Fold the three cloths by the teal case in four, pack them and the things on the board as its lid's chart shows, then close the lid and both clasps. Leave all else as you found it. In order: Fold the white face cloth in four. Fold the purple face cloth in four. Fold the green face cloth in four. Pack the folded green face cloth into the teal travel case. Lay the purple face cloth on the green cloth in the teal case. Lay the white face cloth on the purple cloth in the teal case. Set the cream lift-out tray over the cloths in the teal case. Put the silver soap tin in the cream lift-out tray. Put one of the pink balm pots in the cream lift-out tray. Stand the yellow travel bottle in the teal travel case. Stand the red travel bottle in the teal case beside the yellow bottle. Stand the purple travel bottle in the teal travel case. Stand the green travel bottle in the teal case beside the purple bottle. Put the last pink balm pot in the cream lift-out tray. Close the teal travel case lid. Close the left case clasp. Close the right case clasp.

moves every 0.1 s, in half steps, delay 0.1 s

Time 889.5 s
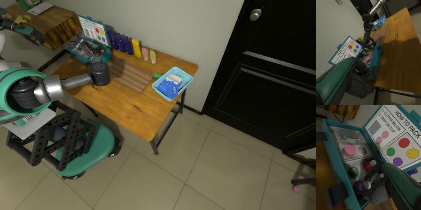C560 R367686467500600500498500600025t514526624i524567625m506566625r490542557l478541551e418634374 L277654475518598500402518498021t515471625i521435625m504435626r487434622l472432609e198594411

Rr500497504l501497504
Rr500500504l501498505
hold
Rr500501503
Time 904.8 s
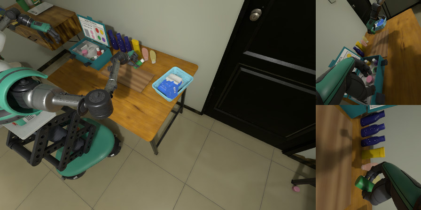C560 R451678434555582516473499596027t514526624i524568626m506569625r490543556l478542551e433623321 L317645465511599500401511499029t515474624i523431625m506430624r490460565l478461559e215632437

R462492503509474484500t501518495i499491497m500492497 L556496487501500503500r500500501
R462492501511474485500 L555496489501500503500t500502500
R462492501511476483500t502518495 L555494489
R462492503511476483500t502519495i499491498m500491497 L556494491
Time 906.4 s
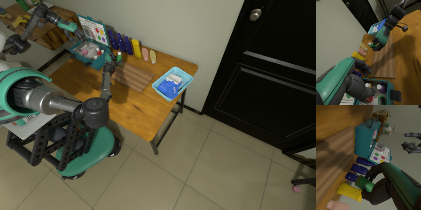C560 R420672441548541578415499553028t515526624i524568625m507569625r490543556l478542551e431624312 L363643456504600500400504501036t515478624i523427625m506428625r490460566l478461560e263638454

R465500507518474494500 L556502487501500503500
R466498507518476493500 L553504488
R469502506518476493500 L553506488
R468500508520476493500 L553510488500500500500
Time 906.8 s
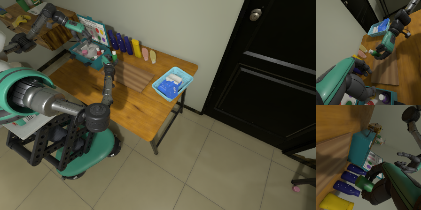C560 R412672443535528590407497537027t515526624i523568625m506569624r490543556l478542551e429632311 L374643453502600500400502501036t515478624i523427625m506428625r490460566l478461560e275637454

R468500508520476493500e485548505 L554510486
R466500507518476494500e485544509 L554510486
R466502509518476494500e487540514 L554512486500500500500
R467500510518476493500 L554512486
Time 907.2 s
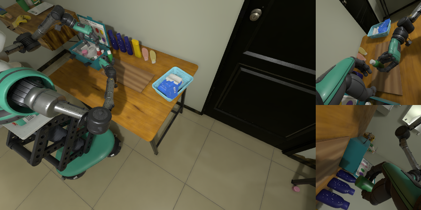C560 R405672444519514597402497520027t515526624i523568625m506569624r490543556l478542551e426641312 L386646451501600500400501502036t515478624i523427625m506428625r490460566l478461560e284635452

R467502510518476494500 L551514487502500501500
R475500509515480495500 L541512489502500501500
R480500507512486497500 L530508491
R488500503505492498500 L516504494
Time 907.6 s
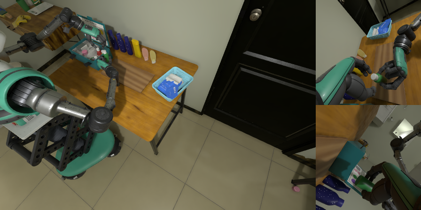C560 R398672447504502600400499504027t515526624i523568625m506569624r490543556l478542551e424648316 L395648448500600500400500502036t515478624i523427625m506428625r490460566l478461560e293634449

L505500498
hold
R501500498500500500500
hold
hold
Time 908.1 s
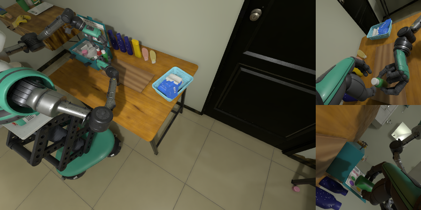C560 R397672447502500600400500502027t515526624i523568625m506569624r490543556l478542551e424649318 L397649448500600500400500502036t515478624i523427625m506428625r490460566l478461560e295634448

L501502503497500501500
L503508503e500496500
L505510504497500501500
L503510503498500499500
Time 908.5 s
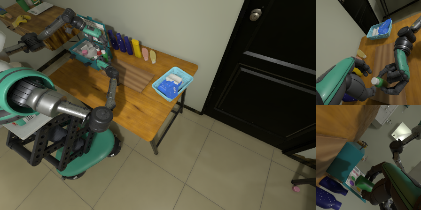C560 R397672447502500600400500502027t515526624i523568625m506569624r490543556l478542551e424649317 L397650448500600499400500502036t515478624i523427625m506428625r490460566l478461560e295634448

L502512501496500500500
L501512503
L501510503496500500500
L501510503
